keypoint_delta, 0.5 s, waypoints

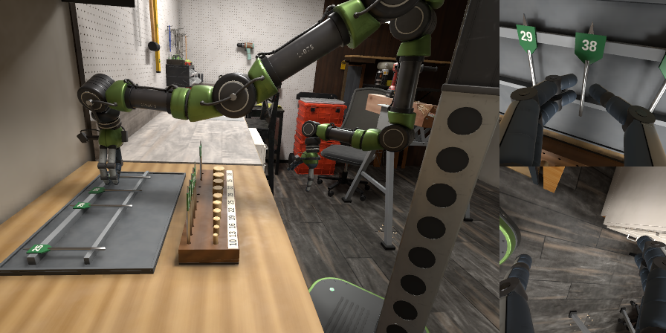R 262 486 1235, -27 93 26, -45 -36 82, 126, tips 0 -75 146, 12 74 147, -12 74 147. L -365 322 739, 6 97 -25, -10 25 96, 14, tips 0 17 145, 12 -15 146, -12 -15 147. Base. Camera 1177, 2 34 94, 100 -6 0

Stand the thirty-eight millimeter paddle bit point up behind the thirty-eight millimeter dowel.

R500500500500500500500500500i500500500m500500500 L500529497504501504504498495t500500500i500500500m500500500
